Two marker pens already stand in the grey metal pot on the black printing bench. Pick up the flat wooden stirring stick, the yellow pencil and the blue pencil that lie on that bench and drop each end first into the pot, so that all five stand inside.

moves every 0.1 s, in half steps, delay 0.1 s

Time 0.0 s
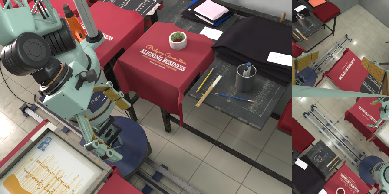C552 R453684357548587486496486401176e381534453

hold
B495500500
B482500500
B468500500
B460500500
B463500500
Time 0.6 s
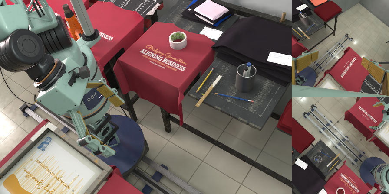C552 R444684364548587486496486401176e372534460

B475500500
hold
hold
hold
hold
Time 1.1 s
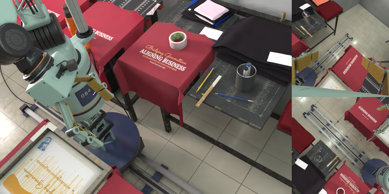C552 R439684367548586486496486401176e367534464

hold
hold
hold
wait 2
R523516511502492498460
R549534524504484499460
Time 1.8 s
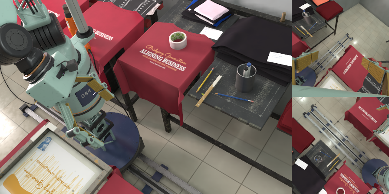C552 R441684369549586487498487401175e368534462

R574552533506476497460
R585558547509470495460
R592562556509468493460
R595564564509466491460
R592562570509466489460
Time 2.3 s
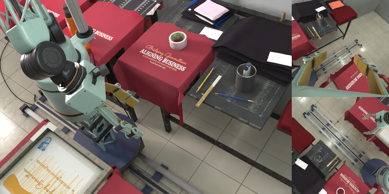C552 R464700382552585507524493403106e382540446

R588562571509466489460
R585562577510468487460
R583562581510470487463
R576562584510470487500
R572566586510470487500
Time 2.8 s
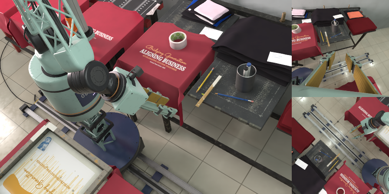C552 R486717402552580528551497414040e403551431

R568570587510472487500
R564572588510474487500
R557576590510476487500
R552580587511478489500
R546584586511480489500
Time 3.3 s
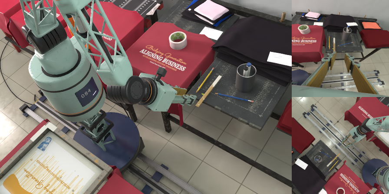C552 R503737426550573547570498429040e428567420

R542586584509482491500
R533586575509484493500
R525580561509486495500
R515566538506492497500
R505548521504498499500
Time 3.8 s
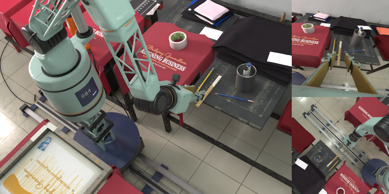C552 R511760445545567560580500440040e450587413

R499524506
R498508500
R500500500
hold
hold
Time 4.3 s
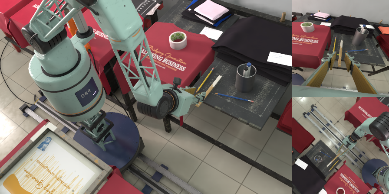C552 R511762445546566560579500439040e452591412

hold
R509522509
R518544520
R519554523
R514550518500500500500
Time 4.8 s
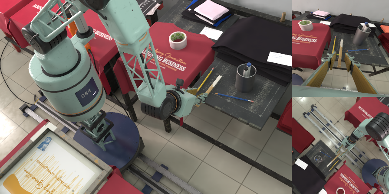C552 R514769448545566560580500439040e459597411

R509540511
R507532507
R501520504
R502512502498502500460
R500506500
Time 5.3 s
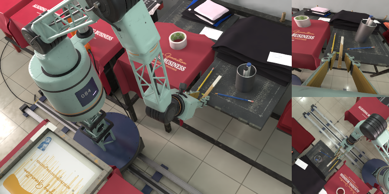C552 R516777450546566560579500439037e464604410

R500504500500500500500
hold
hold
hold
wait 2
R500472502498500498500
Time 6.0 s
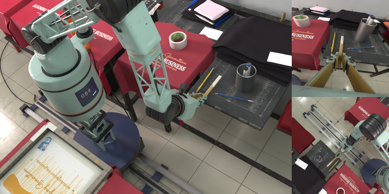C552 R515777450546566560579500439015e464604410

R502442502495500495500
R504410500491498493500
R512394503491496489500
R518382504488490484500
R524382505481482477500
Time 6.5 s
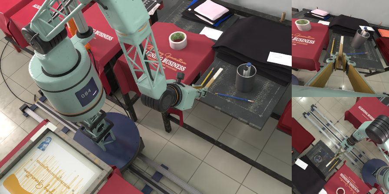C552 R517757450549567555580490441015e452582422

R529386508469470470500
R535392508462462465500
R539400511456456464500
R543408509452454464500
R547416510452452464500
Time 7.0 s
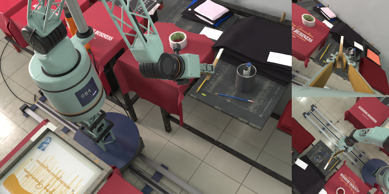C552 R526728453552570549585452479015e436561442

R549424510452452464500
R551430512452450464500
R553434515452450466500
R555440513452452468500
R557446513452452468500
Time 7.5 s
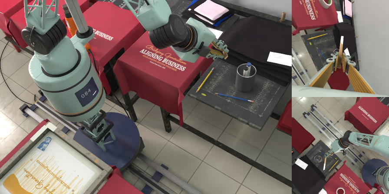C552 R539708456553574541560433543015e429552457

R557454513449450470500
R557460513449450470500
R557466513451450472500
R555474513451450474500
R551484512449448475500
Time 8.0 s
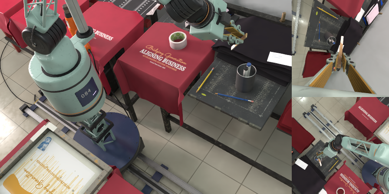C552 R554697459555577532511455589015e429551465

R549490512449450475500
R543498509452454480500
R539508509460458485500
R530520506475472491500
R522528505488488497500
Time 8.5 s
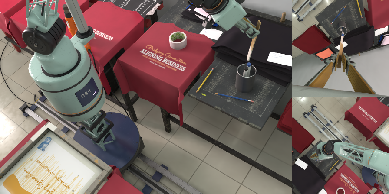C552 R566697462556579524464497593015e434553469

R510520503
R502506500500500498500
hold
R498500500500500500500
hold
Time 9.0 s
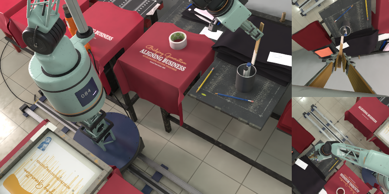C552 R568700463556579523461500592015e436554469

R500500500
R500502500
R500524498
R500550498
R500578496
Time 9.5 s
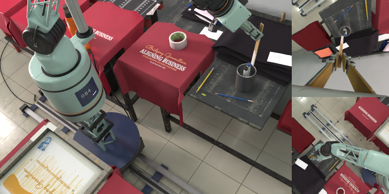C552 R568703463556580523461500592015e440556468

R498594498
R498600498
R498596498
R498582498
R498564500
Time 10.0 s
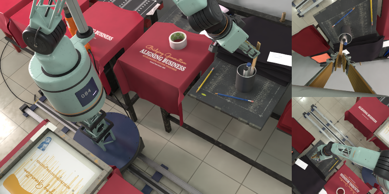C552 R568728462556579524461500592015e454567462

R498542500
R498528500498500500514
hold
hold
R500500502
